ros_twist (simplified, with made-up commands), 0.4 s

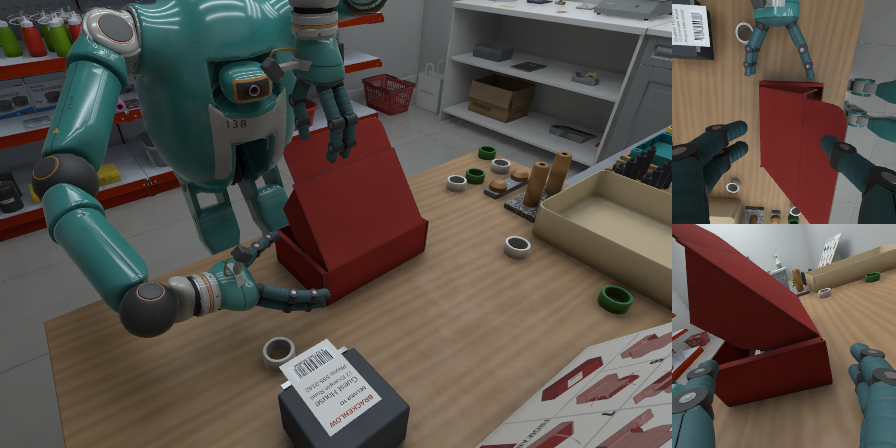R 555 -149 876, -6 97 -24, 97 0 -26, 126, tips 0 -76 146, 12 74 147, -12 74 147. L 537 -74 1076, 0 1 -100, -100 0 0, 73, tips 0 45 145, 12 -44 147, -12 -44 147. Base. Camera 1027 -401 1335, -66 48 -58, 59 80 -2

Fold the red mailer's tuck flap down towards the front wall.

right_twist: {linear: {x: -0.008, y: 0.041, z: -0.001}, angular: {x: 0.19, y: 0.01, z: -0.14}}
right_gripper: {position: 0.126}
right_thumb: {thumb_x: 0.000, thumb_y: 0.000, thumb_z: 0.000}
right_index: {index_x: 0.000, index_y: 0.000, index_z: 0.000}
right_middle: {middle_x: 0.000, middle_y: 0.000, middle_z: 0.000}
left_twist: {linear: {x: -0.007, y: 0.001, z: -0.020}, angular: {x: 0.00, y: 0.00, z: 0.00}}
left_gripper: {position: 0.073}
left_thumb: {thumb_x: 0.000, thumb_y: 0.000, thumb_z: 0.000}
left_index: {index_x: 0.000, index_y: 0.000, index_z: 0.000}
left_middle: {middle_x: 0.000, middle_y: 0.000, middle_z: 0.000}
cmd_vel: {linear: {x: 0.000, y: 0.000}, angular: {z: 0.000}}
